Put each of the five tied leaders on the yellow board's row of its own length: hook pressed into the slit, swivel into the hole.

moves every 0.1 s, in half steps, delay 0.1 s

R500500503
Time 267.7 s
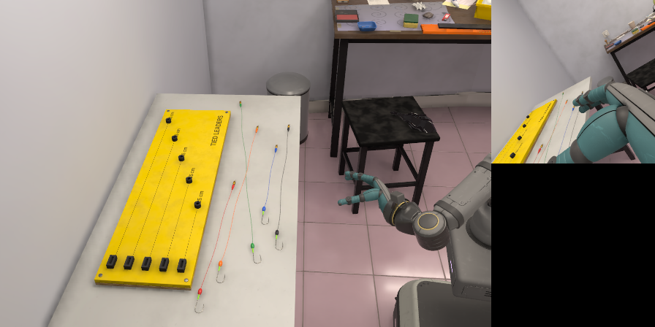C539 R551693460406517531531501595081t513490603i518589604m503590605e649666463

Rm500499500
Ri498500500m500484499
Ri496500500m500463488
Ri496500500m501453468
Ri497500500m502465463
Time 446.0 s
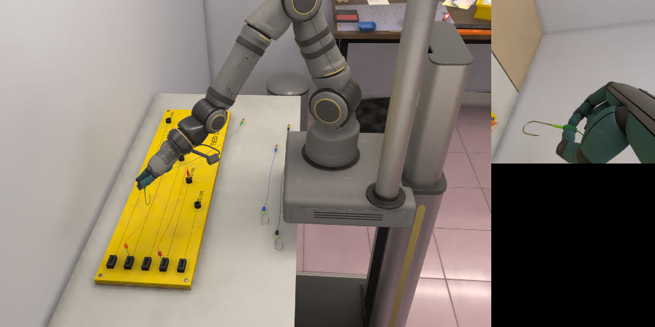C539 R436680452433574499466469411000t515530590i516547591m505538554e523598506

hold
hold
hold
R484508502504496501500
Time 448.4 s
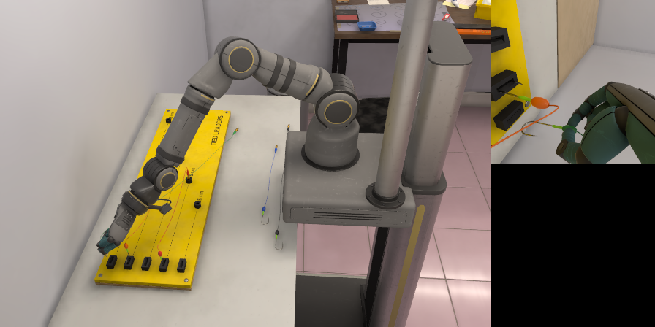C539 R409713439424565506490497401000t514530591i515546592m505538553e490627496

hold
hold
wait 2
R499502501497500497500
R501506501494498494500
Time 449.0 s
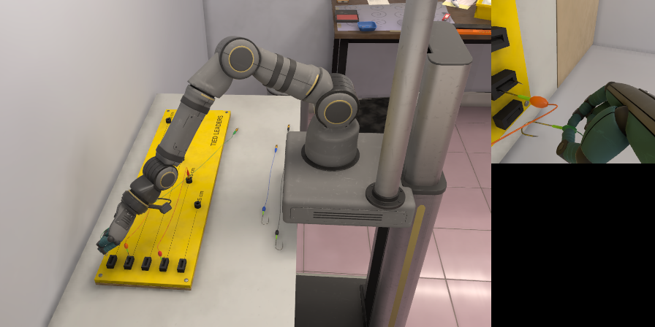C539 R409712439424565506490497401000t514530591i515546592m505538553e490626496

R501510501489494492500
R503512500487494490500
R501510501489494492500
R501510501
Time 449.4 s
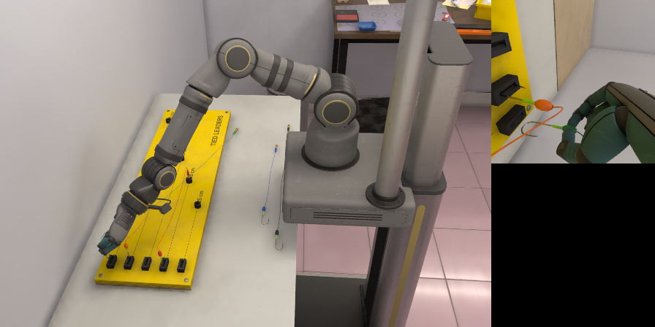C539 R409714439427568501492492401000t514530591i515546592m505538553e489630501

R500510503
R500512500
R500512500
R501514501
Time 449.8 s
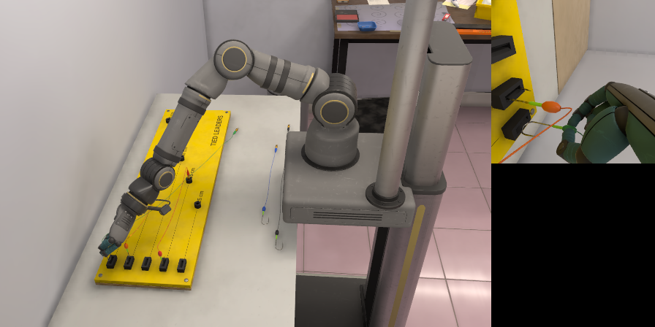C539 R409716438429570498493490401000t514530591i515546592m505538553e487633505

R500498503t501506497i501494496
Rt501507497
hold
Rm500500499
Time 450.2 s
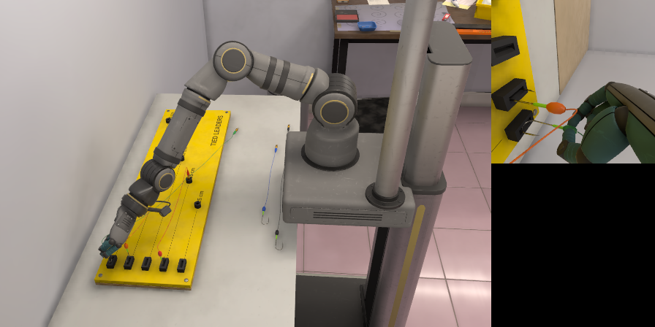C539 R409716438429570498493490401000t514530591i515546592m505538553e487633505

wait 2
Rt501505497i501495497
Rt501505498m500500501
R500496503
R500490503
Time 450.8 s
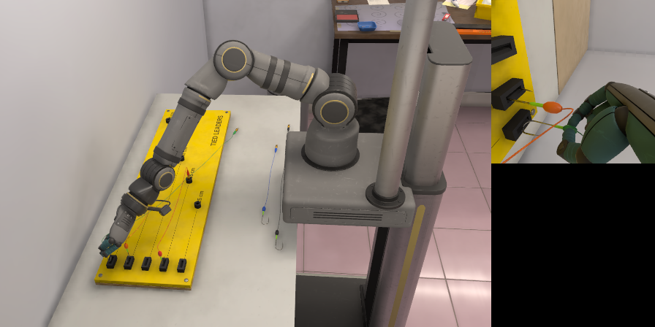C539 R409716438429570498493490401000t514530591i515546592m505538553e487633505

R500484503
R500482500
R500484500
hold
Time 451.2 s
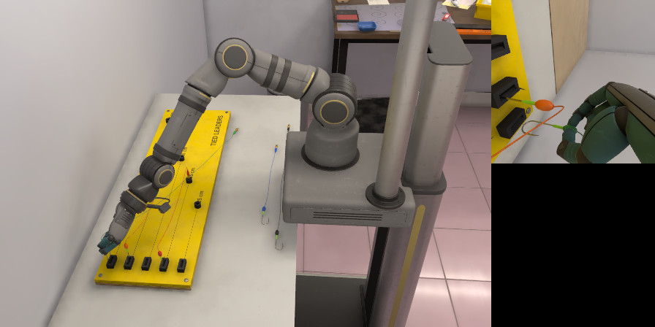C539 R409714438429570498493490401000t514530591i515546592m505538553e488632505

hold
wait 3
R499500501501500499500
R499504501503500497500
R499506501504500496500
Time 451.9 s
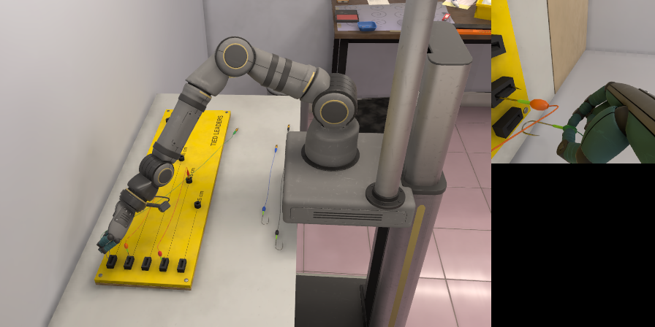C539 R409713438429570498493490401000t514530591i515546592m505538553e488631505

R497508500506500494500
R497508500
R497510500
R500512503
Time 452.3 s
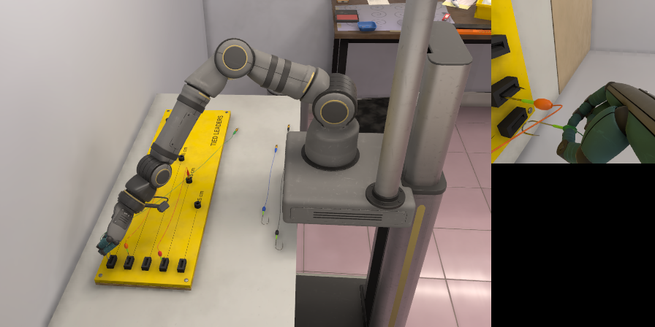C539 R408715438431572500493493400000t514530591i515546592m505538553e488632505

R500512503
R500512503
R501512501
R500510500
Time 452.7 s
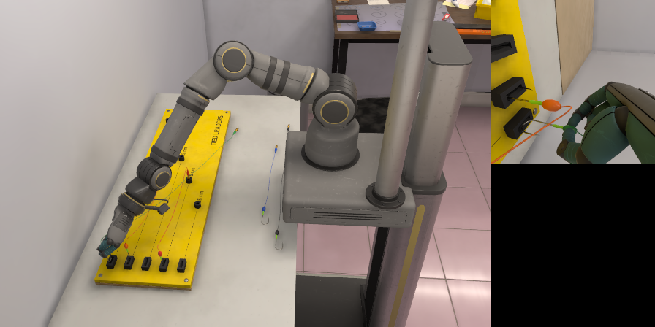C539 R408717438431572500493493400000t514530591i515546592m505538553e487633504

hold
hold
hold
hold
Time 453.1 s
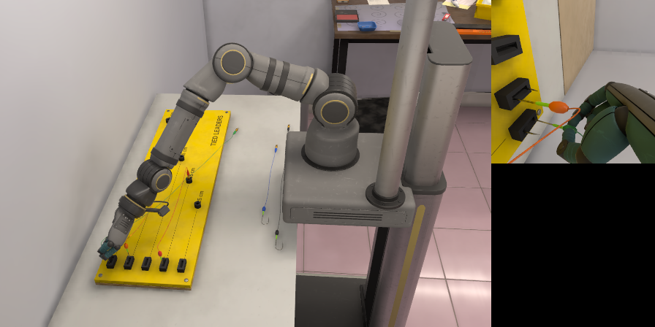C539 R408718438431572500493493400000t514530591i515546592m505538553e487634504

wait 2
Rt501504498i501496498m500500501
R500500503t500501499i500500499m500500502
Rt500497499i499505499m500499506
Rt500495500i499507499m500499505
Ri499507500
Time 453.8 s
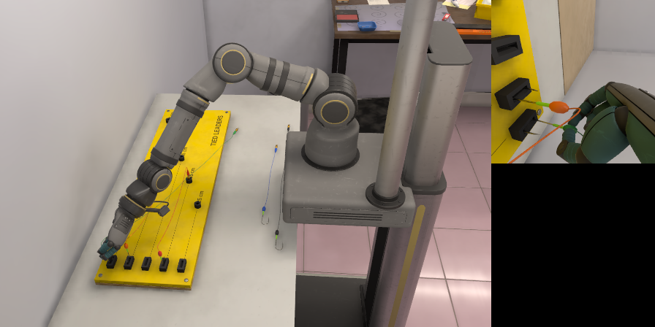C539 R408718438431572500493493400001t514529590i515548592m505537556e487634504

Ri499504500m500500502
Ri500501500m500500502
Rm500500503
Rm500500502
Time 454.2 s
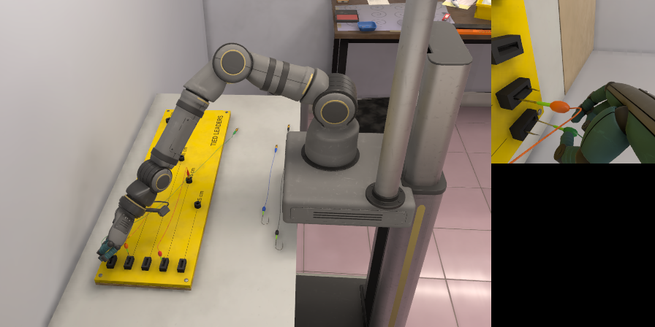C539 R408718438431572500493493400008t514525591i515554591m505537560e487634504

R500498500
R500498500500504494500
R500496500497512483500
R497494500495522470500
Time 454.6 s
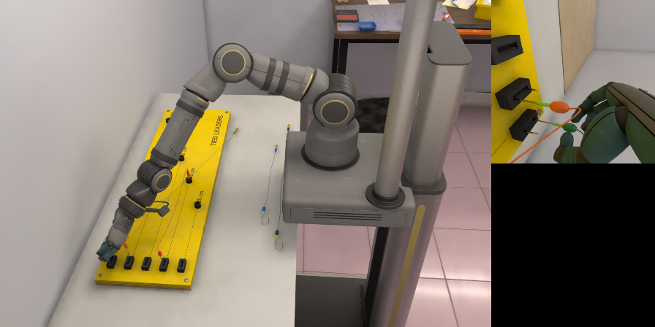C539 R408718438431573500492493401008t514525591i515554591m505537562e487634504

R497492500492534459500
R494492500491540449500
R496492501489544445500
R496494501489542445500
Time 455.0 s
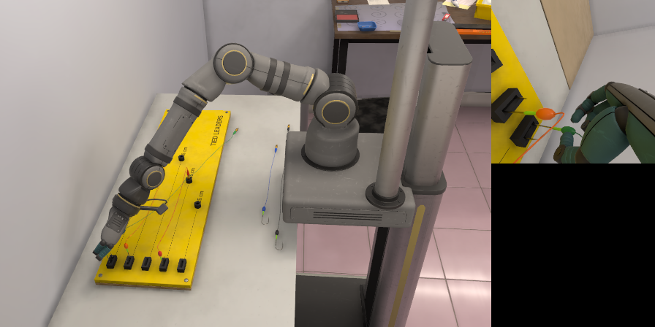C539 R408718438449586508474493404008t514525591i515554591m505537562e487633501

R497494500491538452500
R497494500492530462500
hold
R500498503498508490500
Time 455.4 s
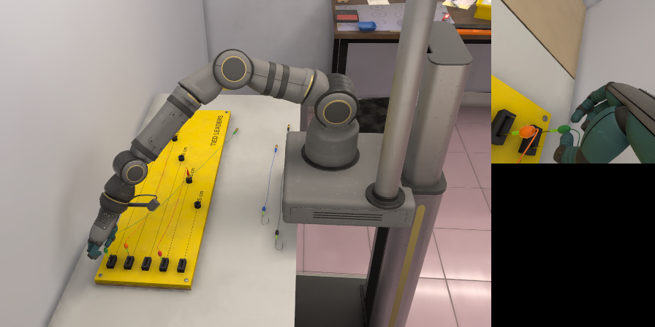C539 R409718438478597511452499412008t514525591i515554591m505537562e486635497

R500498503
hold
hold
hold
hold
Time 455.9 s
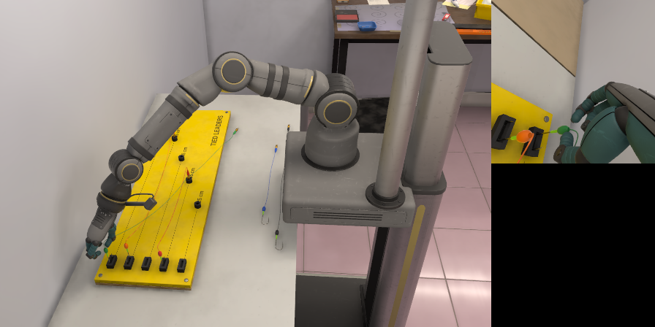C539 R409717439483598511449500414008t514525591i515554591m505537562e486635496

R501500501
Rt500502500i500497500
R501502501t500505500i500495500
R501500501t500504500
Ri500495500
Ri500495500
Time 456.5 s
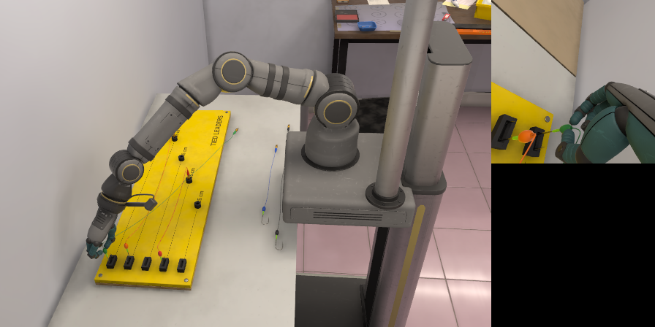C539 R409718438483598511449500414002t514529591i515550592m505537562e486635496

Rt500502500i500495500
Rt500503500i501495500
Rt501502498i501497498
Rt501503497i501497497m500500499
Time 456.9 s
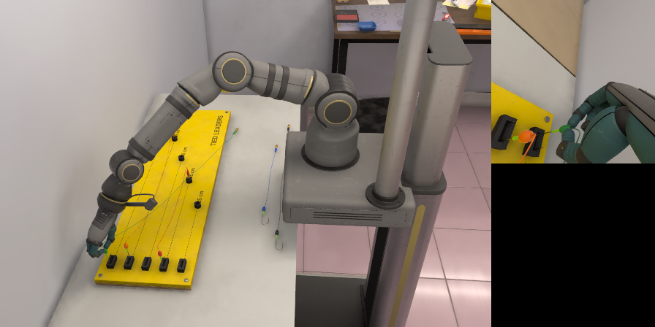C539 R409718438483598511449500414000t514529591i516546593m505537562e486635496

R501500501t501505497i501494497m500500498
R503500503t501506497i501494497
Rt501507498m500500498
R500502503t501508497i501493496m500500498
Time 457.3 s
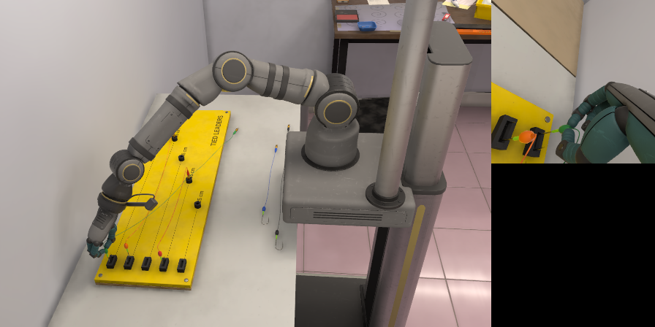C539 R409718438483598511449500414000t515529590i516545592m505537560e486635496

Rm500500498
hold
R501502501501500501500t501509495i502491495m500500498
hold
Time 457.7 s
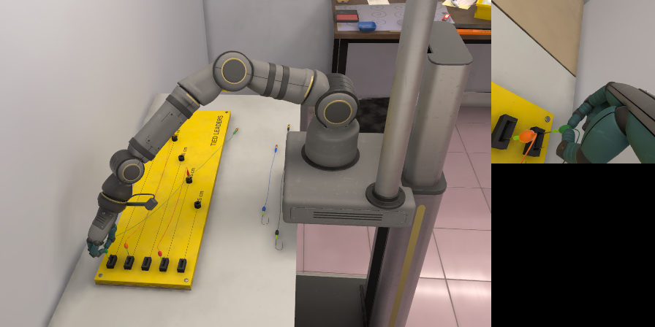C539 R409718439483598511449500414000t514529591i516545592m505537558e486635496

Rt501511495i502490494
hold
Rt501512494i502489493m500500499
R501506501
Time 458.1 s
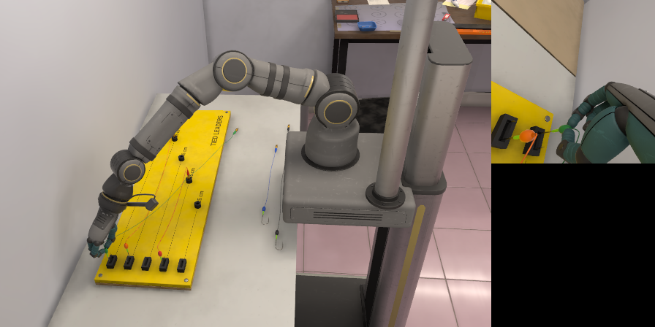C539 R409718439482598511449500414000t515530591i516545592m505537557e486635496

R500510503t502513493i502488492
R501514501
R500516503t502514492i502487491m500501499
R500520503
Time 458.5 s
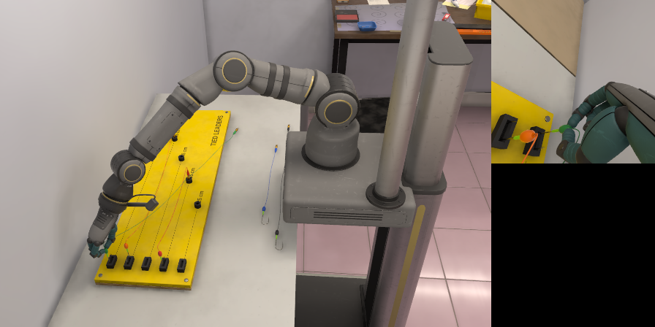C539 R409718438482598511449500414000t514530591i516546592m506537556e486635496

R500522503t502515492i503486491m500500499
hold
Rt502516491i503485490m500500499
hold
Rt503517490i504484489m500501499
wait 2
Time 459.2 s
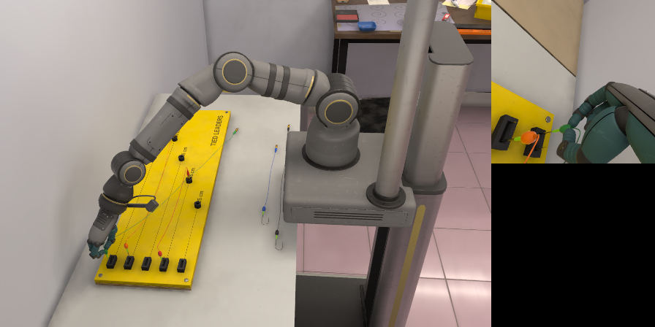C539 R409718438481598511449500414000t514530590i516546591m506538554e486635496

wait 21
Rm500500499
R500510503t502515492i503486491m500499500
R499502501t501507496i501495496m500500502
R499500501t501498500i500505500m500499507
R499496501t500495500i499508500m500499508
R500488500i499509501
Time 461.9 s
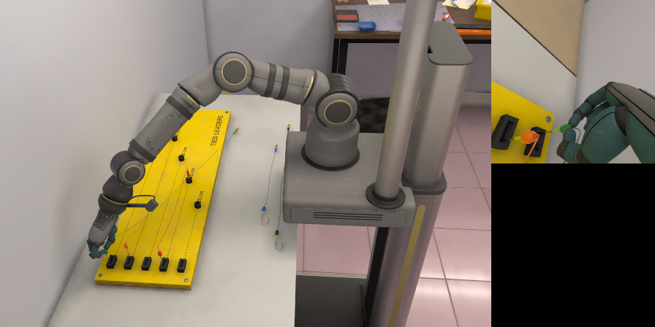C539 R409718438482598511449500414000t514530589i516547591m506537556e486635496

R501476501t500495501i499505500m500500503
R509460511506504508500t500498501
R517450519513510515500i500499500
R526450525520516525500t500501500
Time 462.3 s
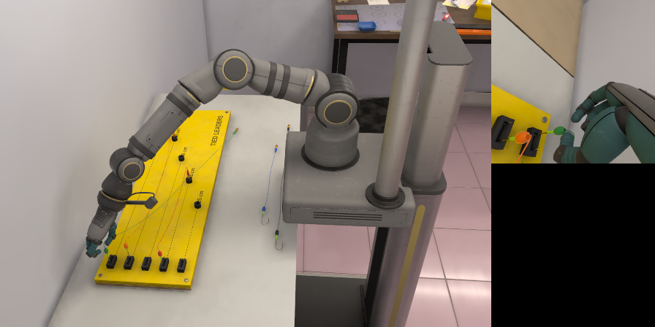C539 R409715439481597512448501414009t514524590i515555591m506537562e487633496

R534456528525518529500
R536462529528520532500
R536464529526522533500
R533464523526522533500
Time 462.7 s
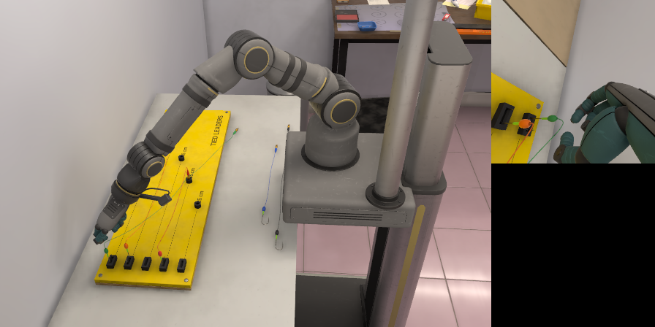C539 R414708443468591527441503420008t514525590i515554591m506537562e499618482

R531462519525522535500
R530460518526520533500
R529462516525518532500
R523466511520514528500
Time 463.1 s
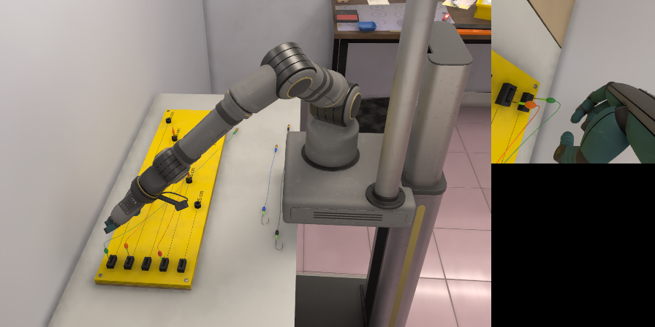C539 R420703448457579544431502428007t514525590i515554591m506537562e519618458

hold
hold
hold
hold
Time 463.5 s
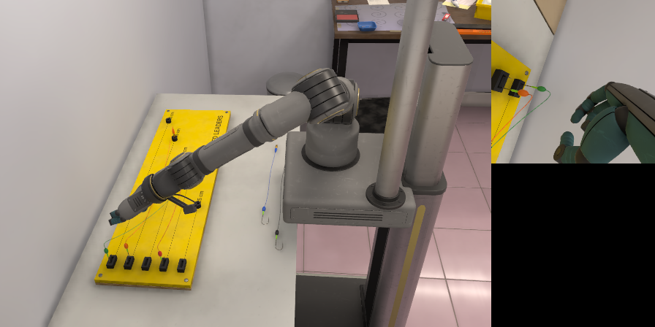C539 R423699449451570553426500432007t514525590i515554591m506537562e530624448

hold
hold
hold
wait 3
R507500518
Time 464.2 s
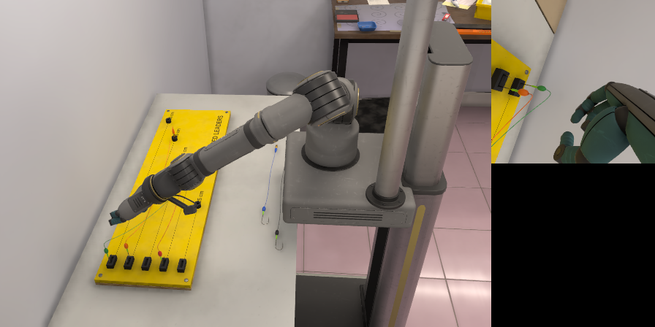C539 R423699449451569553426500433007t514525590i515554591m506537562e531624447

R518500539499498499500
R534500571497494497500
R549500599496492493500
R555500622494490492500
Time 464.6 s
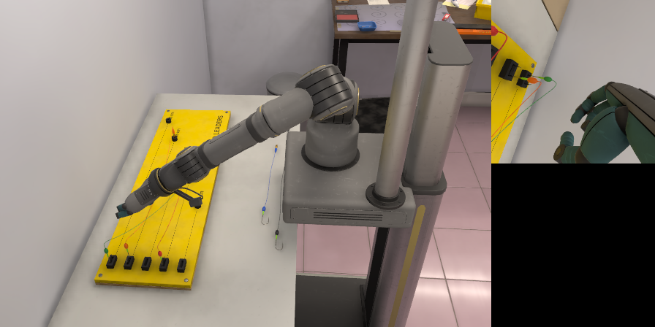C539 R426699457451570552427500431007t514525590i515554591m506537562e532622448

R551500632494490492500e487438562
R534502635494488492500e467444571
R518502637493488490500e449454579
R506500644493488490500
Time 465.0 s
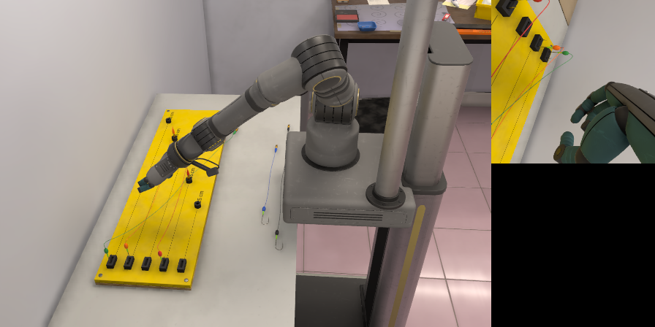C539 R434699478451574546432501426007t514525590i515554591m506537562e530612458

R504500654493490490500
R517500667494488492500e434484583
R535502675496488490500e436494578
R559508678494488489500e436504575
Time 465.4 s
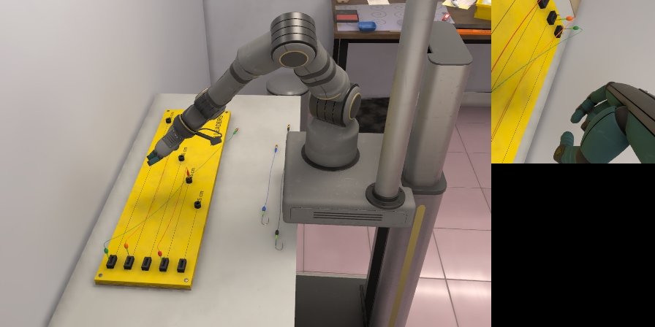C539 R435699504451578540438501422007t514525590i515554591m506537562e519607473

R581514675494488489500e434514578
R604520663493488490500e437520580
R620524646493488490500e439526586
R630526625491486489500e447530587
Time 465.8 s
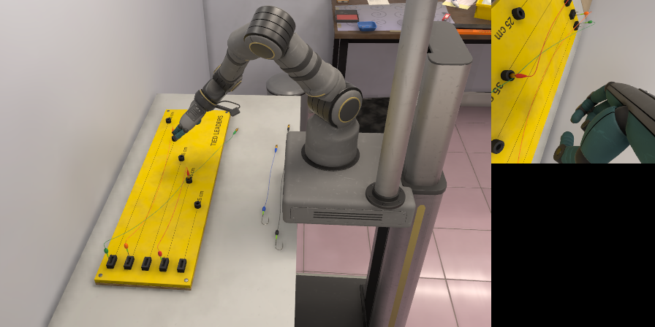C539 R449702533453581534444502417007t514525590i515554591m506537562e508608486

R632528608493486487500e451534591
R625528601493486487500e457542597
R612528602494486489500e460550605
R594530613493486490500e466562617
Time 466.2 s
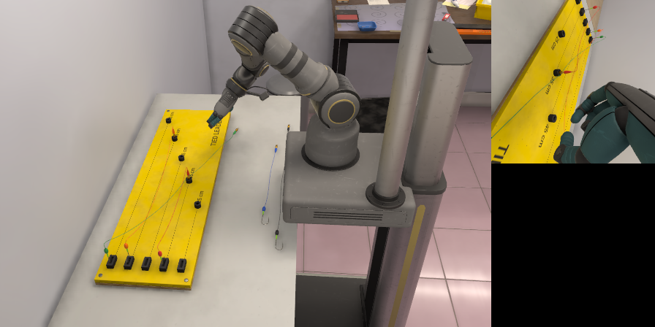C539 R471706551456586526451501413007t514525590i515554591m506537562e500614501

R582530623493486490500e477570625
R570536623493488490500e491576625
R562540615494490489500
R544554590496492493500
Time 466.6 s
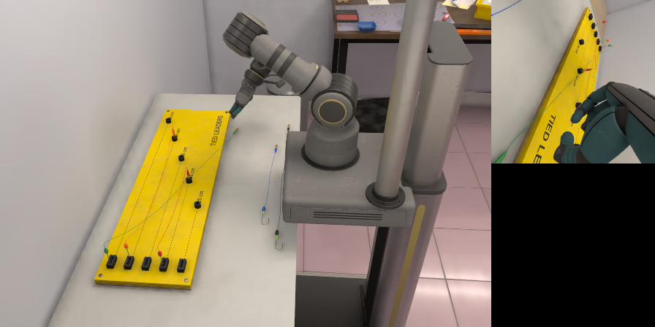C539 R485712571459589519458500409007t514525590i515554591m506537562e495625522

R528562563499494496500
R512560534
R502548516501500499500
R497530506
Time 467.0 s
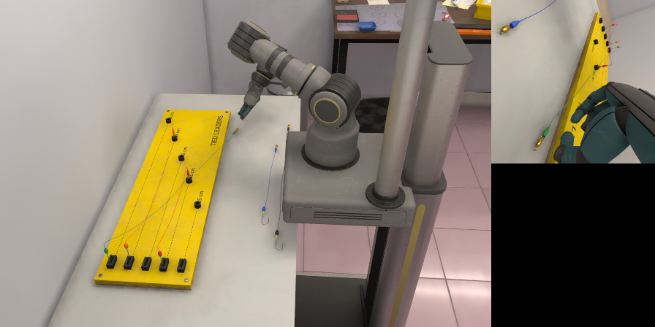C539 R490722582460590516462499408007t514525590i515554591m506537562e497636536

R499514501
hold
hold
hold
hold
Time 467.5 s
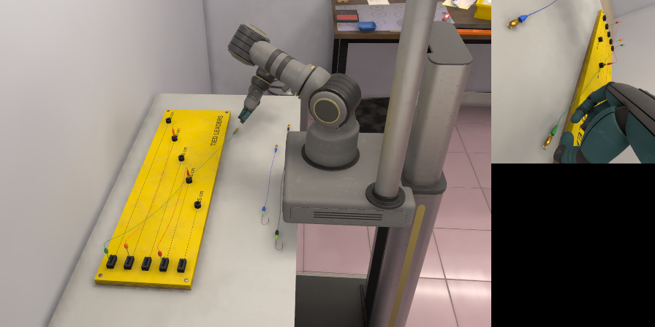C539 R490725582461591516461500408007t514525590i515554591m506537562e497638537

hold
hold
R499500499
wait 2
R487504499t500504500i500495500
R475512500500498500500
R459518502i500495500
R451522502500498500500i500495500
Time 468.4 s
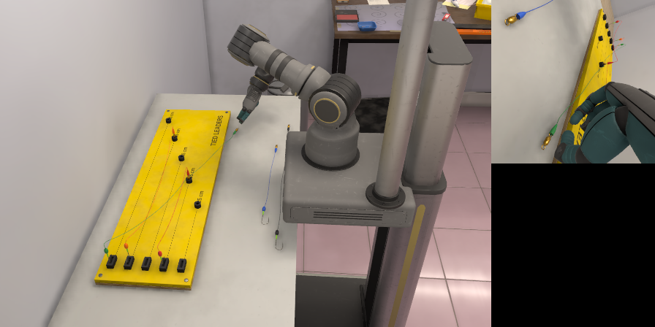C539 R488725582461591516462500408003t514528590i515550592m506537562e496639537

R451524502500498500500t500502500i500495500
R455528501t500502500i501495500
R468530502t500503500i500496499
R480532500t500504500
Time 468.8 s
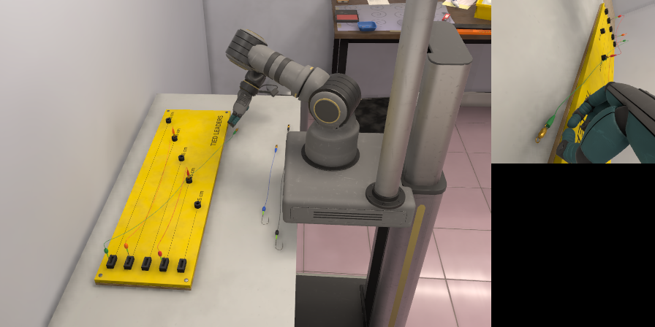C539 R480730582461591515463500407000t514530590i516545592m506537562e495642537

R493530502t500504500
R497526500t500504500i500499500
R500520500t500500499
R500516500t501502498i501497498m500500499
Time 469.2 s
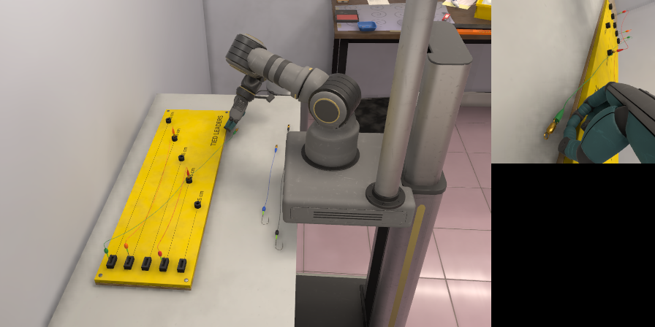C539 R478735582461591516463500407000t514533591i516543592m506537562e495646538

R501508499m500500497
R504504499
R511502497m500500497
R518500498i500498499e499502499
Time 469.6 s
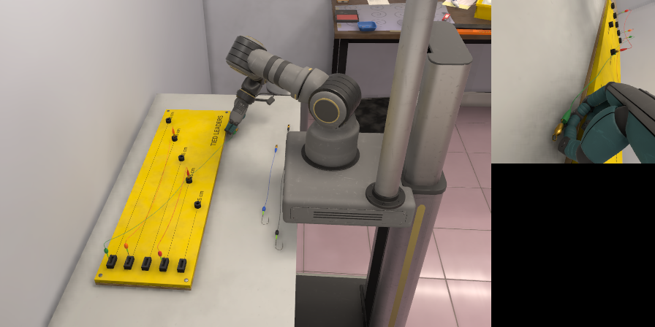C539 R478737582461591516463500407000t515533590i517542591m506537560e495647538

R525500497e499502499
R528500497m500500499
R524500498t501507497i501494497
R517498500t501510495i502491494m500500498
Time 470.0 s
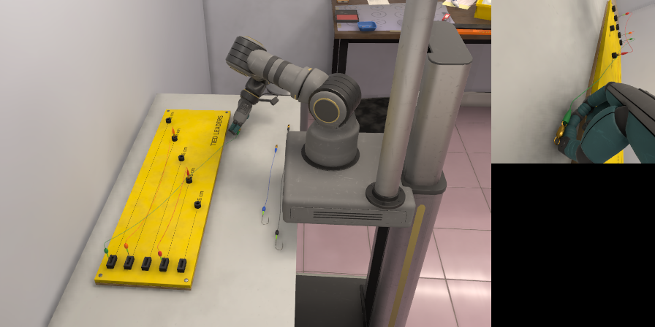C539 R482737582461591516463500407000t515533590i516542591m506537558e495647538

R508486500t501512493i502489493m500500497
R501474499t501509495i501491495m500500498
R501474499496512499500t501505497i501496497m500500501
R503478500493526496500t500497499i499505499m500500505
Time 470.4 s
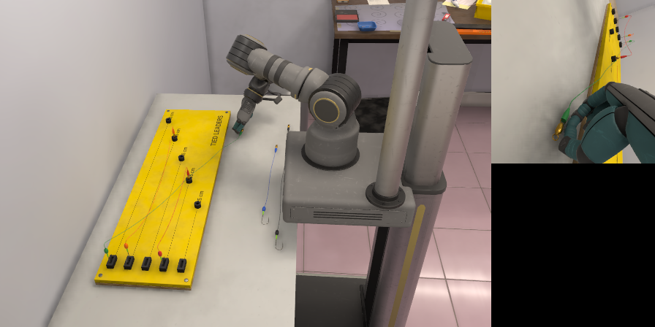C539 R484735582461591516463500407000t515534590i517542591m506537555e495645538

R511484500489544495500t500492501i498511500
R514482500484560493500t500491501i498511501m499500505
R517482500481570493500
R518480501480574492500t500497500
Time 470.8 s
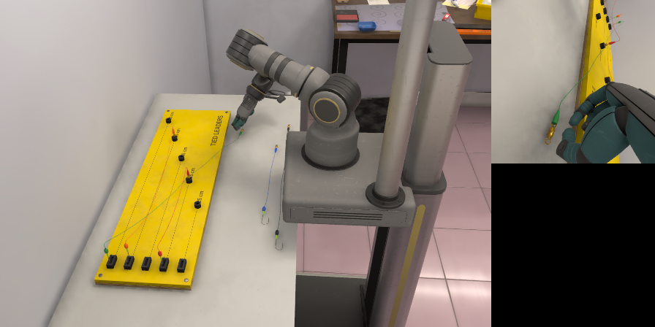C539 R486732582467593519443496418003t515528590i515551591m506537560e496641537

R520480500480574492500m500500501e501464479
R521480501480574492500
R518480501480574492500
R518482501480574492500
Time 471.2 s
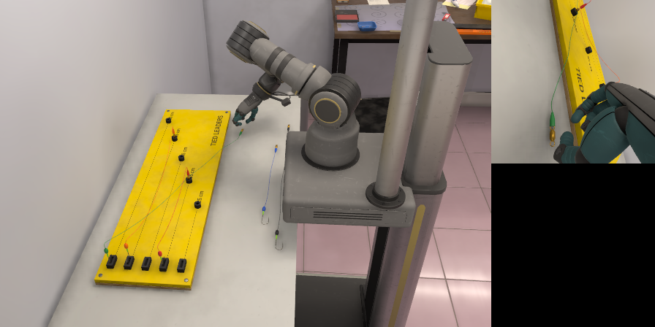C539 R489729582480596519414492450007t515525590i515554591m505537562e496635534

R514486503480574492500
R511494503480574492500
R506502503480574489500e495478468
R501510501481572490500
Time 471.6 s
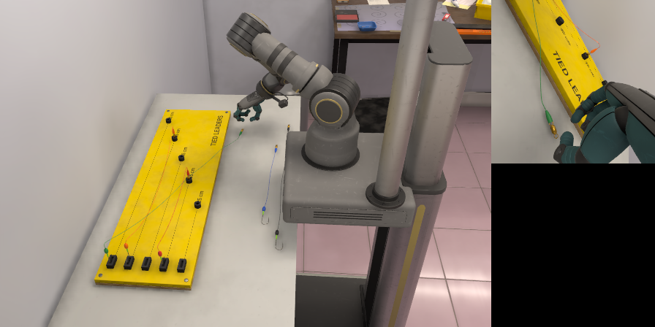C539 R493726582492599514401493493008t515525590i515554591m505537562e497628530

R499512501483562492500
R499510501489550495500
R499504501493530496500
hold
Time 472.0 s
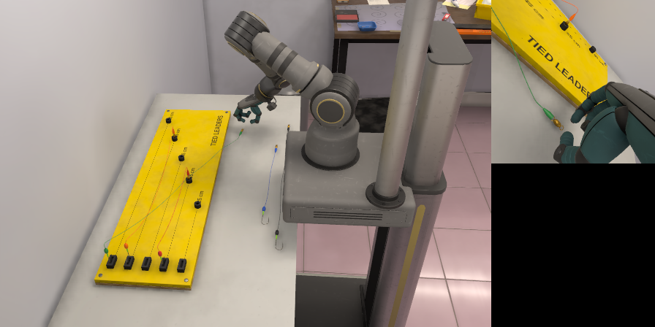C539 R493728582500600505405499531008t515525590i515554591m505537562e496626525

hold
hold
hold
R490510499500496500500
R480520495500492500500
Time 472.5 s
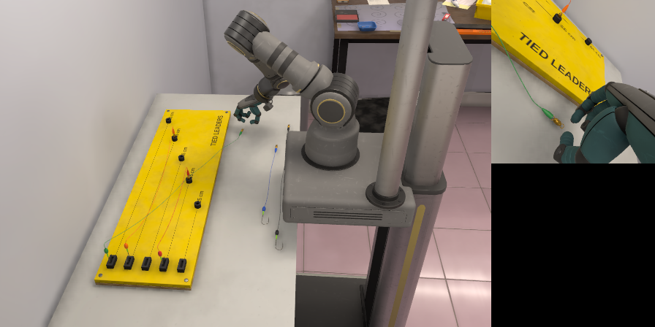C539 R493728582501600503407500537008t515525590i515554591m505537562e496625524

R470530491500488500500
R466536489501486501500
R472536492501488501500
R480534495500492500500
